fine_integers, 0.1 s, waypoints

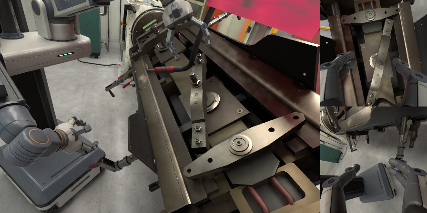R 519 -71 795, -25 76 -59, 78 -20 -59, 65, tips 0 -40 146, 12 42 147, -12 42 147. L 722 205 1113, 61 12 -78, -70 -37 -61, 87, tips 0 53 146, 12 -51 147, -12 -51 147. Camera 921 -345 1273, -36 73 -58, 83 53 16
51950,-7129,79454,-19039,-11321,-2405,6540,0,-4011,14568,1152,4239,14658,-1152,4239,14658,72219,20502,111324,-21794,14092,-6543,8735,0,5336,14586,1152,-5108,14702,-1151,-5109,14702

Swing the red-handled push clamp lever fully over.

50775,-5934,75845,-19016,-11066,-1060,5431,0,-3511,14568,1151,3571,14658,-1152,3571,14658,78192,15022,111958,-20543,14637,-4425,7244,0,4162,14564,1151,-4220,14686,-1152,-4220,14686
